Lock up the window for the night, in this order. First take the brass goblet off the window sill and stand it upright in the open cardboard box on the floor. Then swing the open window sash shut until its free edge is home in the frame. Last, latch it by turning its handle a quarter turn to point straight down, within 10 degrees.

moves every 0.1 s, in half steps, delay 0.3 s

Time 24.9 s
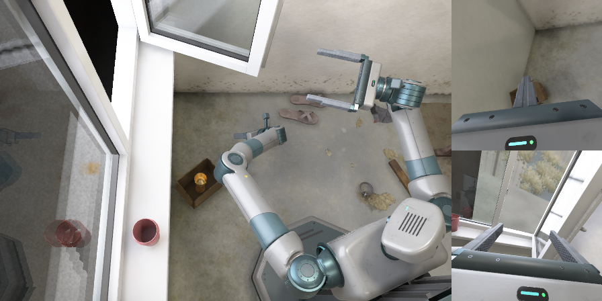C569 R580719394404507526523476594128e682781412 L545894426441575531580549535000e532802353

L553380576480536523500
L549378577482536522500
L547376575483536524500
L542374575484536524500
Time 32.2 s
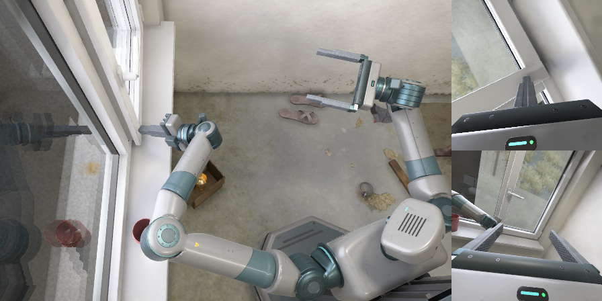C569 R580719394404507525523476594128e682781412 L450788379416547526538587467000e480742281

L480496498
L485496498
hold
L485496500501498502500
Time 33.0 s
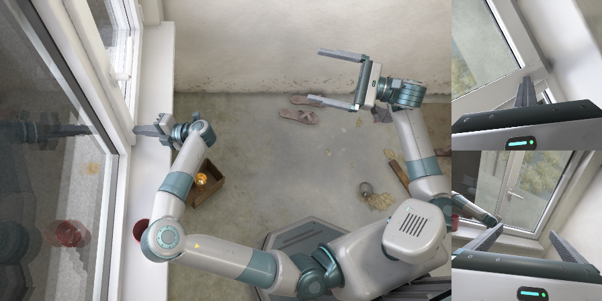C569 R580718394404507526523476594128e682781412 L447787378416548525539586468000e480743281

L532478501501500502540
R499498498 L564456503503500501540e517466522
L590432507505502503540
R506496498 L590402512509502501517
L571378518513502502500
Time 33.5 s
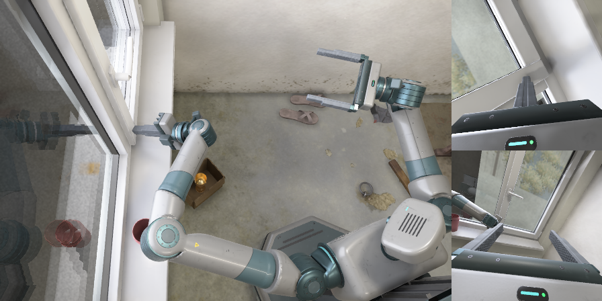C569 R580719394404507525523476594128e682781412 L448786378415547524539586468022e481741281

R504498499 L548360520517500501500
R501498497 L530350522519500500500e528444504
L522346523519502500500e530442501
L518342524521502500500
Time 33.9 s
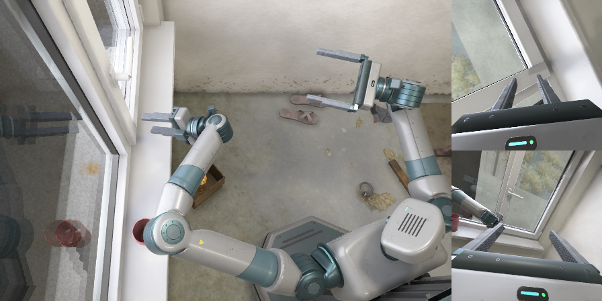C569 R580719394404507526523476594128e682781412 L461771380415545528538588472054e485733284

L518342524521502502500
L518344524521502502500
L518344524521502502500
L518344524521502502500e540448513
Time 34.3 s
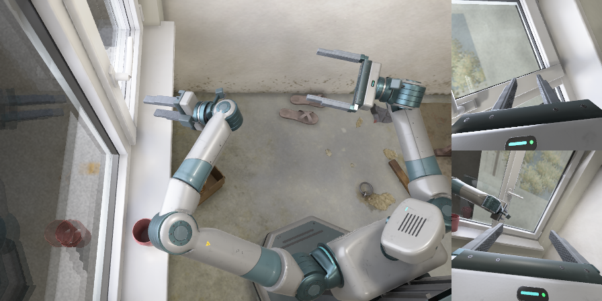C569 R580718394404507526523476594128e682781412 L464744385416542533538591483054e489724284

L514344525521502502500e543448516
L505352528520502502500e542452520
L476386537517502501500e529472526
L444430549513502502500
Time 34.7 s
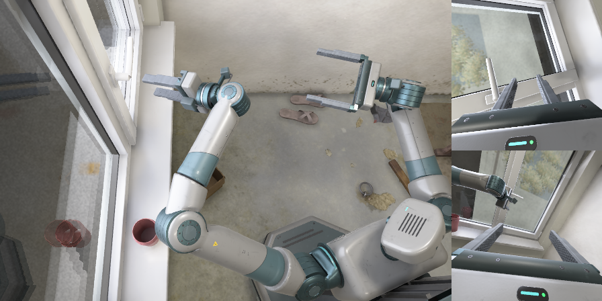C569 R580719394404507526523476594128e682781412 L467723388416538538538592492054e495716285

L420478552509502501500
L413508550
L424518539
L444518528
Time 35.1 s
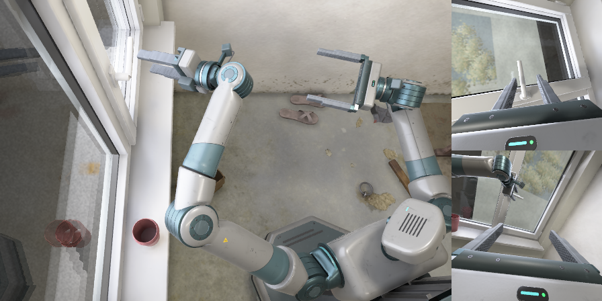C569 R580718394404507526523476594128e682781412 L462706395416535542538592499054e499712290

L467510515
L485506507
hold
L499498498501500502460
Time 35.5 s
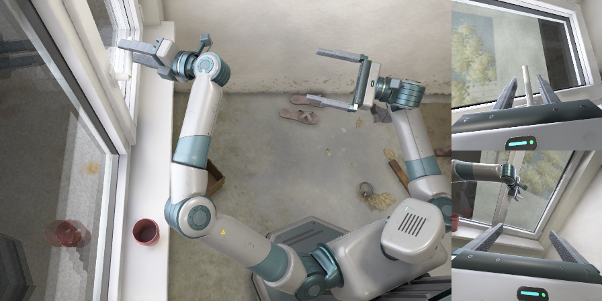C569 R580719394404507526523476594128e682781412 L450709402416534543538592500054e498716293

L502498499500500500460
L502498499500500500464
hold
hold
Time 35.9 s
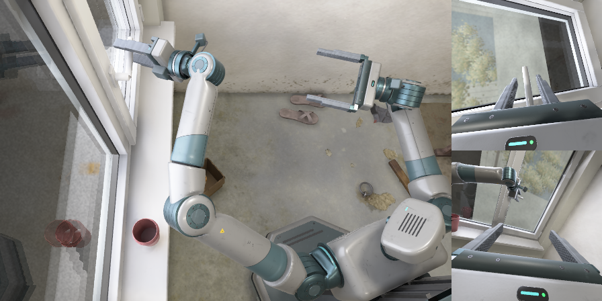C569 R580719394404507525523476594128e682781412 L449710402416534543538593501021e497717293

hold
L499502496492500500500
L494510495483500499500
L493520492470500499500
L491532490456500499500
L491544486442500497500
L493556483436500495500
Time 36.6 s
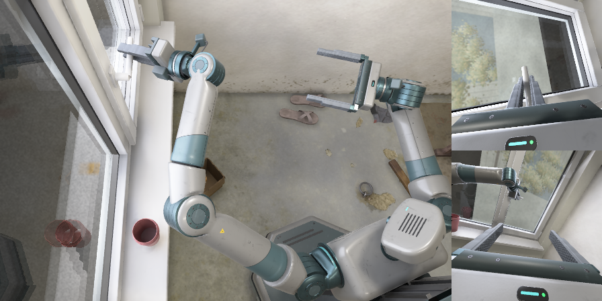C569 R580718394404507526523476594128e682781412 L449710402416534542537593500017e497717294

L491564480431500493500
R497500499 L492566475431500493500
L493564471431500493500
L493562464431498493500
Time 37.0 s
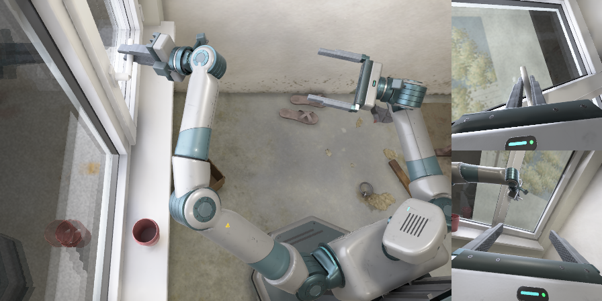C569 R581719394404507526523476594128e682781412 L449713401415541534536591479019e501715298

L492560461431498493500
L493558456431498493500
L494554454432498492500
L493550450434496491500
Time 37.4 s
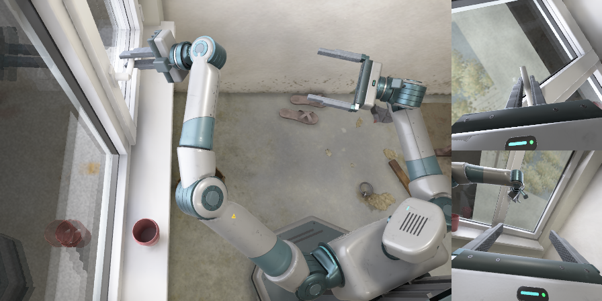C569 R581719395404507526523476594128e682781412 L449719399415549520536581453019e505713304

L494546447435496493500
L493544444435496493500
L494540441435494493500
L493536437435494493500
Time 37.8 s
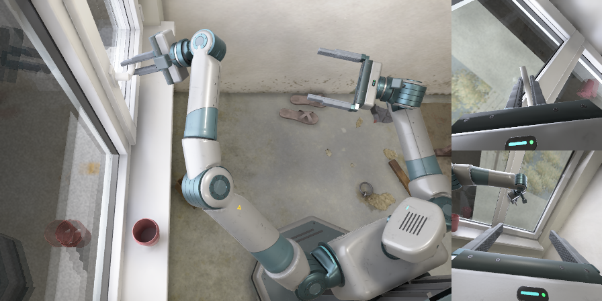C569 R581719395404507526523476594128e682781412 L449724395416554506536564432019e508713309

L494530435435494493500
L494526433435494493500
L494522433435494493500
L493518431437494495500
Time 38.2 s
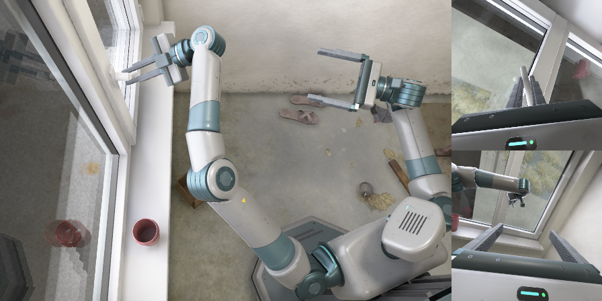C569 R581719395404507525523476594128e682781412 L449728389416553488536539415019e511713312

L494514435442494495500
L493510439448492495500
L493508445459492496500
L493506450465492496500
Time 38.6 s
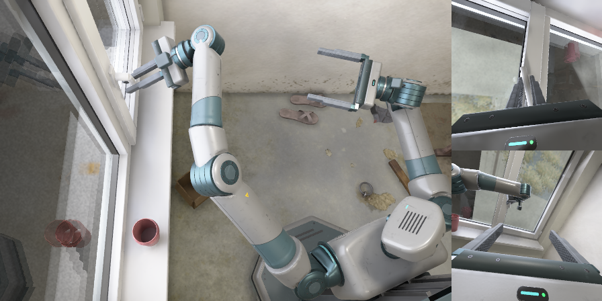C569 R581719395404507525523476594128e682780412 L449729384416549476536517408019e513713315

L494504454470492497500
L493504456472492496500
L493502458474492498500
L493502458476492497500
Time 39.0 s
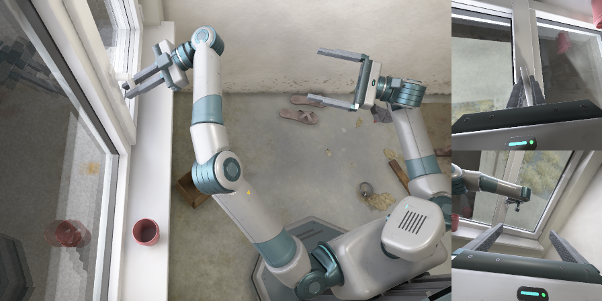C569 R581719395404507525523476594128e682780412 L449730380416545468537502407018e514713316

hold
hold
R498496492
L492502467487494498500
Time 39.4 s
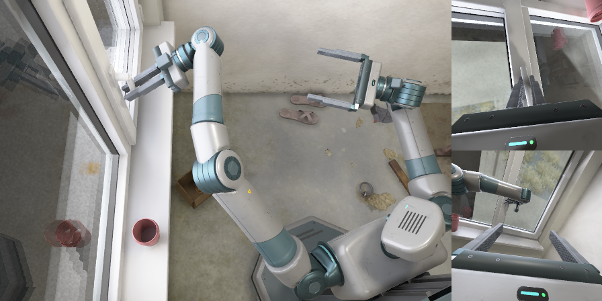C569 R581719395404507525523476594128e682780412 L450730379417543465537497407018e514713317

hold
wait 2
L497500482494496500517
L501496496498500501500
L514490512
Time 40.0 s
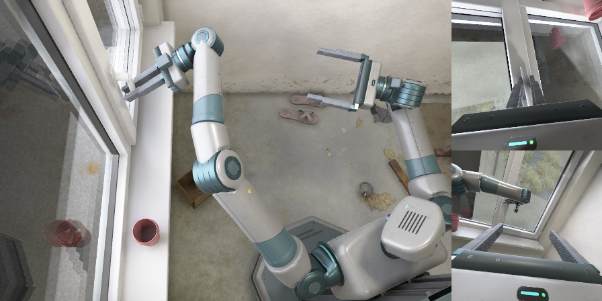C569 R580719395404507525523476594128e682780412 L450730379416543465537496407018e514713317

L537480530500502500540
L562470537500502500540
L582460539500500500511
R504498499 L594452540
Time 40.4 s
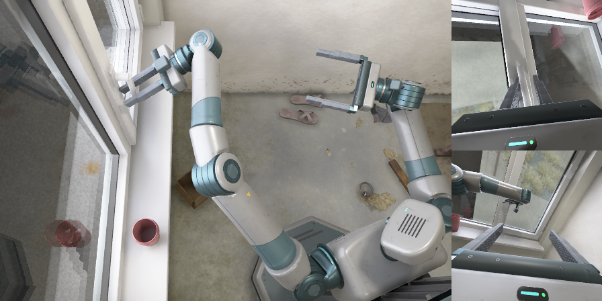C569 R579718393404507525523476594128e681781411 L450729378417542465537496407066e515714318

R501498496 L602448537
L597450536e588484552
R498500494 L589454531e586484546
L573460525e578488541
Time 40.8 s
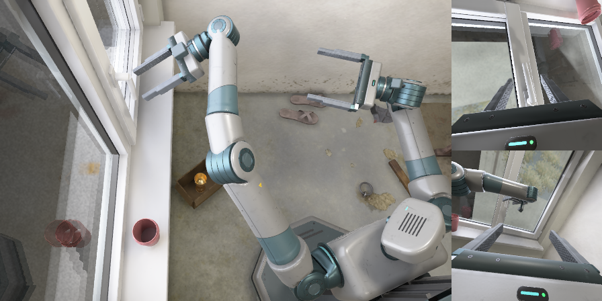C569 R580719394404507526523476594128e682781412 L464722385417543465537496407077e525711325

L556468518e561496533
L535480510e539502523
R499498498 Le521504514
hold
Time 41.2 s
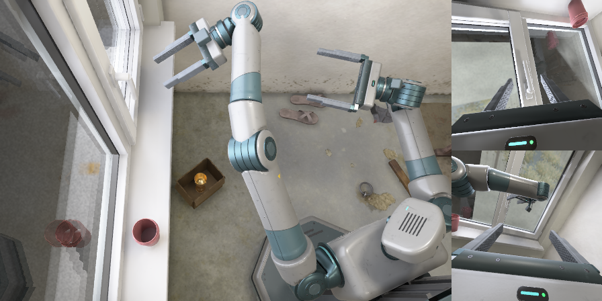C569 R580719394404507526523476594128e682781412 L477715390417542465537496407077e537708331

hold
hold
hold
hold
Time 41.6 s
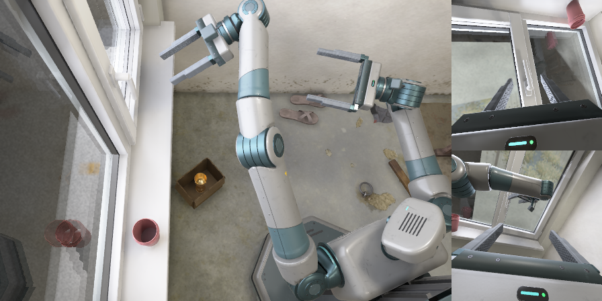C569 R580719394404507526523476594128e682781412 L478715391417542465537496407077e540708332

hold
L503500497
hold
hold
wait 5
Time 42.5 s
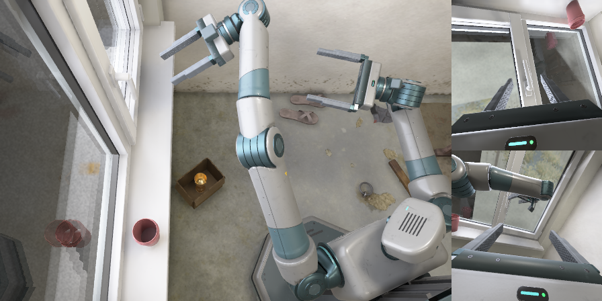C569 R580719394404507525523476594128e682781412 L479715391417542465537496407077e540708332

hold
hold
hold
hold
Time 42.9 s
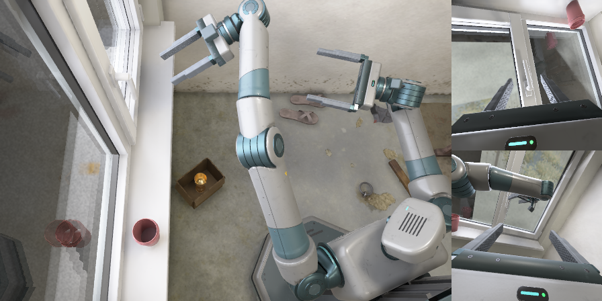C569 R580719394404507525523476594128e682781412 L479715391417542465537496407077e540708332

hold
hold
hold
hold
